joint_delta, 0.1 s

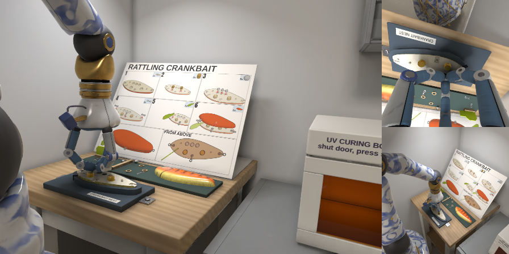R joints -44 17 -69 128 21 48 -71, 375 -101 33, 0 0 -100, 84 54 0, 6, tips 0 -10 132, 10 6 132, -10 6 132. Torso joints 449. Camera -202 -135 229, 95 -26 -18, -26 -97 4

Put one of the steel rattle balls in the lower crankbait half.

R505503506506505493496494t500502499i497499498m503498498
